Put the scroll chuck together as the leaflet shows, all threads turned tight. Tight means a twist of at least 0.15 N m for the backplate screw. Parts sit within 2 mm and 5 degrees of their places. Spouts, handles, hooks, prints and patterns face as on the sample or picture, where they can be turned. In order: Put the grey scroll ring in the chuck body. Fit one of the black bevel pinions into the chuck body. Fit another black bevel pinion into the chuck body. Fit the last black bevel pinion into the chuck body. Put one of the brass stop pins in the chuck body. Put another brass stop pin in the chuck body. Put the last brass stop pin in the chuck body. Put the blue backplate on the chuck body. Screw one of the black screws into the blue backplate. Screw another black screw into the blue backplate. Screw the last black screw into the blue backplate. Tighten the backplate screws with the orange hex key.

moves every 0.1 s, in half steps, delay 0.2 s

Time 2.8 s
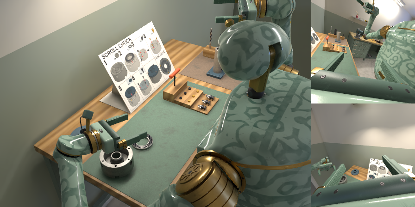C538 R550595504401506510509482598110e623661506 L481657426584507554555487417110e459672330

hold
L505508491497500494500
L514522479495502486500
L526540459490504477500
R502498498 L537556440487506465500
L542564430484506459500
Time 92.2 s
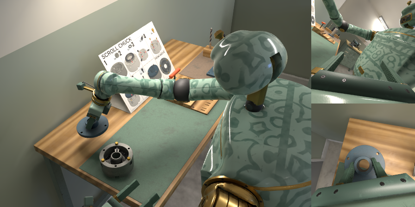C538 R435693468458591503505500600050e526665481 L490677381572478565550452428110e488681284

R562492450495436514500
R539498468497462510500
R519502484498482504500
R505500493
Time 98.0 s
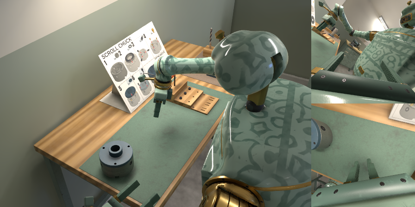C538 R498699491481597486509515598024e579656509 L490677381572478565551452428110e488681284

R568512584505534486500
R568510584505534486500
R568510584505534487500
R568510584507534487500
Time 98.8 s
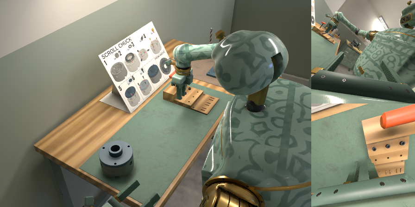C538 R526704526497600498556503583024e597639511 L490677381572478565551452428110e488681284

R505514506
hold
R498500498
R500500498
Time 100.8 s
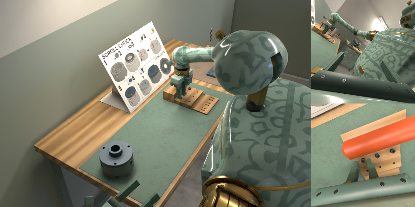C538 R525712536500600500563500577024e593646511 L490677381572478565551452428110e488681284

hold
hold
R502498500500500500476
hold
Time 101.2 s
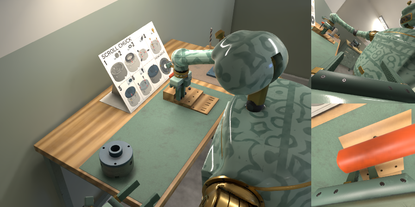C538 R525715536500600500563500577024e592648510 L490677381572478565551452428110e488681284

hold
R500500498
hold
hold
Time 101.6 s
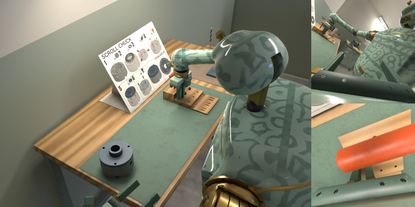C538 R525715536500600500563500577012e592647510 L490677381572478565551452428110e488681284

R500500500
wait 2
R500482500
R500464500
R500444500
R497434494
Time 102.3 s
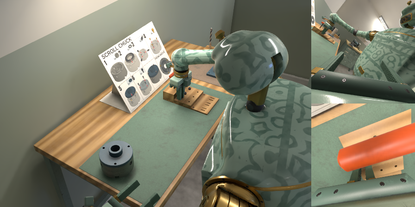C538 R525713536500600500563500577012e592647511 L490677381572478565551452428110e488681284

R486428475
R469434449
R455456424500494500500
R443480407498484500500
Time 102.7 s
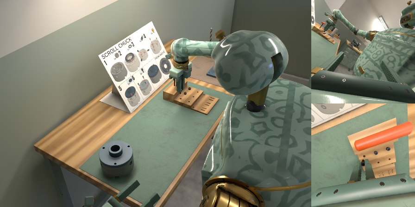C538 R524700534500600500563500577012e593642511 L490677381572478565551452428110e488681284

R438494397498470500500
R436496395498456500500
R438496397500448500500
R438494399500444500500
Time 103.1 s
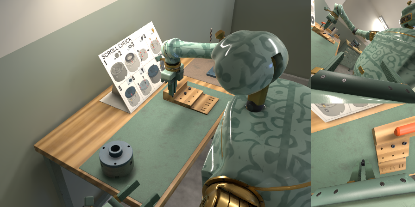C538 R513694516500600500554500584012e585646512 L490677381572478565551452428110e488681284

R441494401500444500500
R441494401498446500500
R441496401498446500500
R440496399498446500500
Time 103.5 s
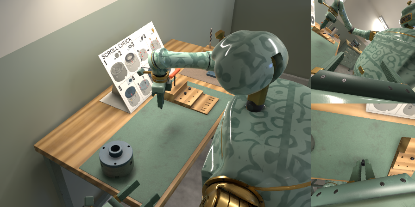C538 R500694494500600500517500599012e569653509 L490677381572478565551452428110e488681284

R441494401500446500500
R441494401500446502500e409520454
R441494401498446502500
R441496401498446500500e415502446
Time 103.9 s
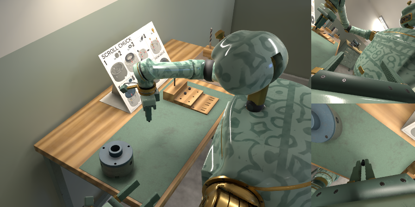C538 R487693473501600500477500597012e550657503 L490677381572478565551452428110e488681284

R441494401500446500500e414494442
R441494401500446502500e420492437
R440496399498446502500e423494429
R441496403498448502500
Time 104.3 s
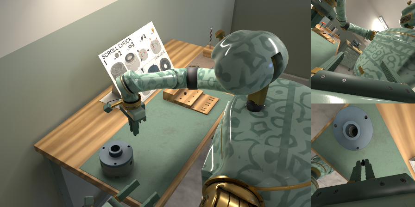C538 R475692452501600500441500581012e531658491 L490677381572478565551452428110e488681284

R448506414498454500500
R459518431500462500500
R478524460500478502500
R493522487
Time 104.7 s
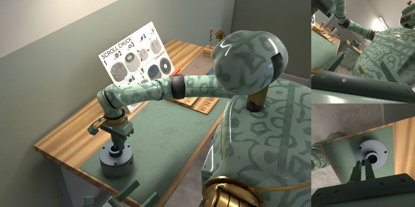C538 R463692432501600500416501554012e517658475 L490677380572478565550452428110e488681284

R500514502
hold
hold
R500500500500500500500
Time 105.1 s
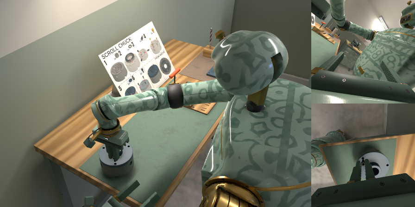C538 R460696427500600500411500545012e515662469 L490677381572478565551452428110e488681284

hold
hold
R502498500
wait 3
R500506496
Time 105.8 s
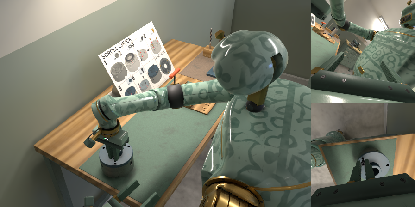C538 R460696427500600500411500545012e515662469 L490677381572478565551452428110e488681284

R499514494
R501516494
R502514498
R500514500
R500516500500506500500
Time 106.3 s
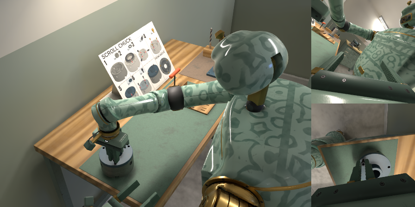C538 R460699426500600500411500545012e515663468 L490677380572478565551452428110e488681284

R502512500500544500500e504506500
R502504500500586500500e501494508
R504500502500606500500
R504502500500612500500
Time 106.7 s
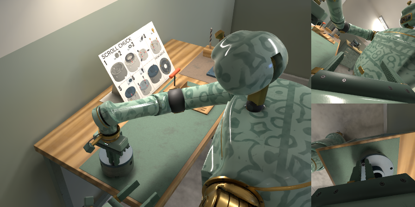C538 R459701426500600500417500556012e516665467 L490677380572478565551452428110e488681283

R504502500500614500500
R506502497500612500500
R506502497500610498500e497480510
R506502495500610498500
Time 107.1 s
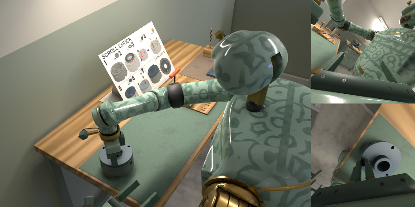C538 R459701427499600500482500598012e515661470 L490677381572478565551452428110e488681284

R506502495498612500500
R505502493498612500500
R505502493498614498500
R505502493498612498500e494482505
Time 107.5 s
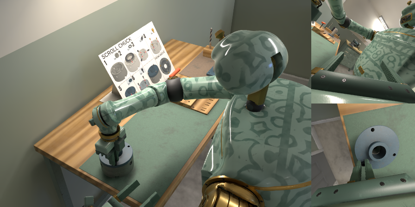C538 R459701427499600501558500582012e515656473 L490677381572478565551452428110e488681284

R503502492498612500500
R503502492498612500500
R501502492498612500500
R501502492498612500500
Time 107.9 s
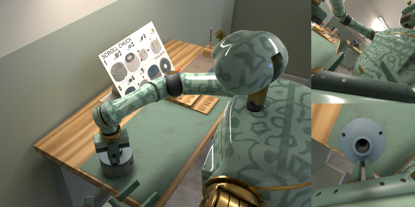C538 R460701427500600501599500514012e514651474 L490677381572478565550452428110e488681284

R499502492498612500500
R499502492498612502500
R497502494498612502500e498484502
R497502494498612502500
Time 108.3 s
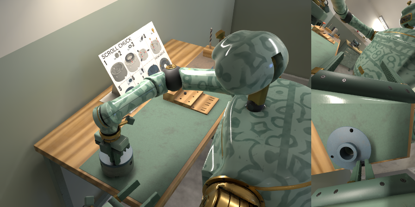C538 R460702427501600501579500438012e513646475 L490677381572478565551452428110e488681284

R498502496498612502500
R496502496500614502500
R496502498500614502500
R496502498500612502500
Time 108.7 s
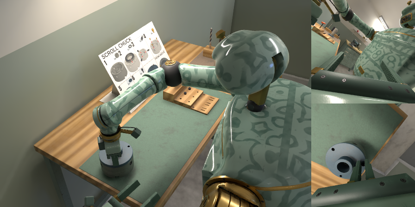C538 R460702427501600500510500400012e512641476 L490677381572478565551452428110e488681284

R496502500500612502500
R498502500500596502500
R498502500500520502500
R498502502500438500510
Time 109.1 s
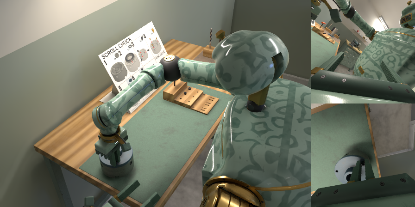C538 R460702426501600500434501425012e511636476 L490677380572478565551452428110e488681283

R498500500500396500508
R498500500498386500500e506532503
R500498500498384500500
R502500500500384500500
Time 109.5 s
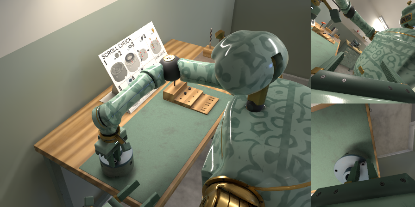C538 R460702426501600500453501412020e511637476 L490677381572478565551452428110e488681284

R502498498500386500500
R500498498500386500500
R500500500500384500500e506530495
R500500500500384500500
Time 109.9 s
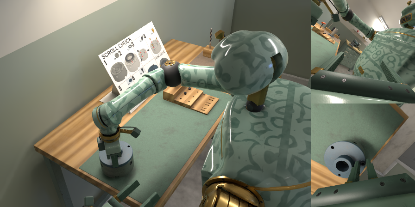C538 R460702426500600500534500406020e512643476 L490677381572478565551452428110e488681284

R502500500500386500500
R502500500500386500500
R500500500500386500500
R500498498500386500500e503528492
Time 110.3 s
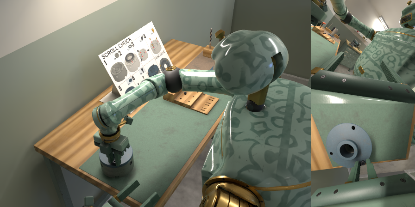C538 R460702426500600500593500462020e513648475 L490677381572478565551452428110e488680284

R502498498500384500500
R502498498500384500500
R500498500500386500500
R500500500500386500500
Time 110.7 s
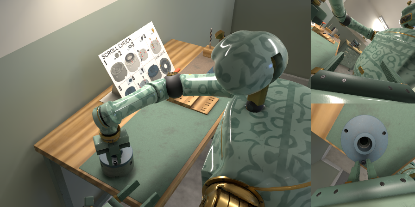C538 R460702426500600500590500543020e514654474 L490677381572478565550452428110e488681284

R500500500500386500500e505526487
R500498500500384500500
R502498500500386500500
R502498500500386500500
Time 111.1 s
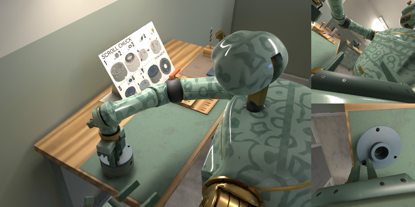C538 R460702426500600500528500596020e515658472 L490677381572478565551452428110e488681283

R500500498500386500500e504526484
R500500498500386500500
R502500500500384500500
R502498500500392500500e504522482
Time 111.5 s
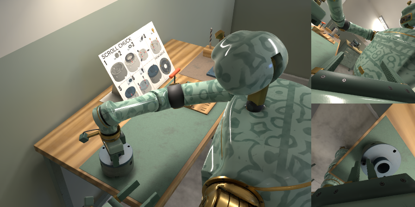C538 R460701426500600500448500586020e516663469 L490677381572478565551452428110e488681284

R500498500500432500500
R500500500500474500500
hold
hold
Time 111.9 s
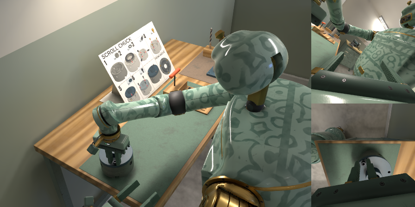C538 R460701426500600500405500531020e517667466 L490677381572478565551452428110e488681284

R500498502
R500498504500508500480
R500498502500546500500
R500500502500588500500
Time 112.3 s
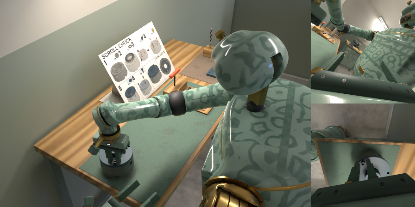C538 R460702426500600500405500530020e517667466 L490677381572478565551452428110e488681284

R500500502500610500500
R500500502502616500500e497480514
R502500502502616500500
R502500502502614500500
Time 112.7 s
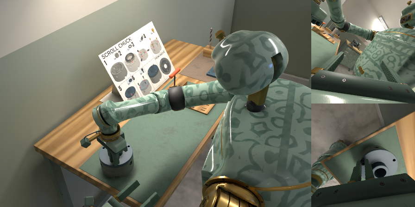C538 R460702427500600499440501580011e516664469 L490677380572478565551452428110e488681284

R502500500500614500500
R502500500502614500500
R502500500502616500500e495480509
R502500500500616500500
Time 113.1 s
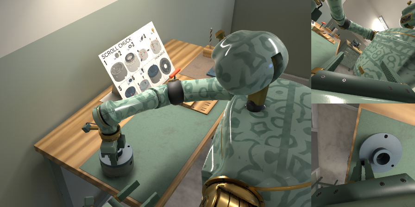C538 R460702427500600499520501598011e515659471 L490677381572478565551452428110e488681284

R502500500500614500500
R502500500502614500500
R502500500502614500500
R502500500500614500500
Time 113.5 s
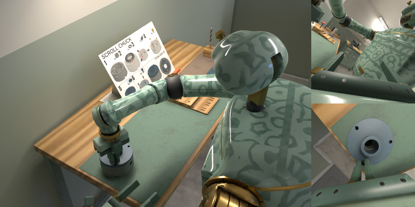C538 R460702427500600500586500551011e514654474 L490677381572478565551452428110e488681284

R500500500500616502500e496482504
R500502500500616500500
R500500500500614500500
R500500500502614500500
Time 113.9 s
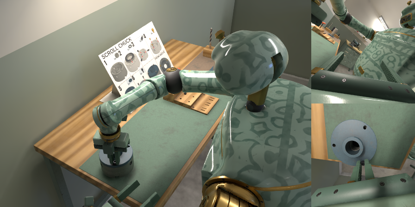C538 R460702427500600500595500470011e514649475 L490677381572478565551452428110e488681284

R500502500502614500500
R500502502500614502500
R500502502500614502500
R500502502502616500500
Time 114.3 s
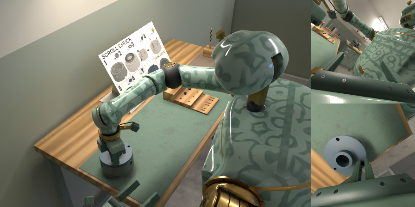C538 R460702427501600500542500409011e512644476 L490677380572478565551452428110e488681284

R498502502502616500500e496480498
R498502502502614502500
R498502504502614502500
R498502504500600500500
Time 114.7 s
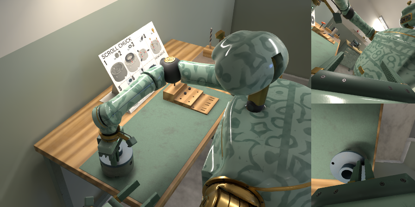C538 R460702426501600500461500408011e512639476 L490677380572478565551452428110e488681283

R500502504500522500500
R500502504502438500510
R500502504502394500509
R500502504500384500500
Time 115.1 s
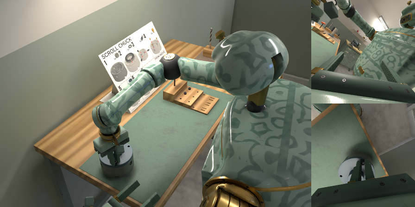C538 R460702426501600499428500430011e511635476 L490677380572478565551452428110e488681283

R500498500498382500500
R500498498500384500500
R500498498500384500500
R500500500500386500500e506532497
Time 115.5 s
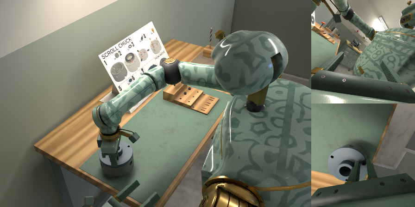C538 R460702427500600500503500400020e512640476 L490677381572478565551452428110e488681284

R500500500500386500500
R500500500500384500500
R500498498500386500500
R502500500500386500500
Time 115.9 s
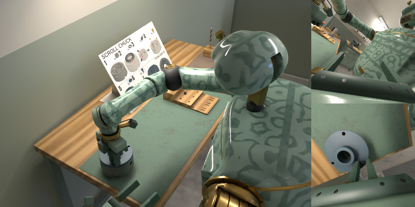C538 R460702427500600500577500436020e513646476 L490677381572478565551452428110e488681284

R502500500500386500500
R500500500500386500500
R500498498500386500500e505528489
R500498498500386500500
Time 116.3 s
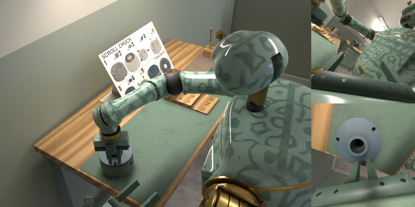C538 R460702427500600500599500514020e514651475 L490677381572478565551452428110e488681284

R502500498500386500500
R502500500500384500500
R502500500500384500500
R500500500500386500500e505528487
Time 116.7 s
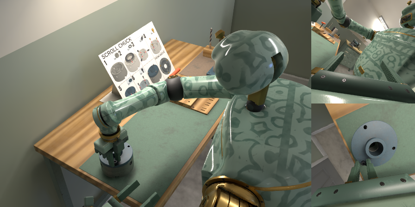C538 R460702427500600500557500582020e515656473 L490677381572478565551452428110e488681284

R500498500500386500500
R502498500500386500500
R502498498500386500500
R500500498500386500500e504526482
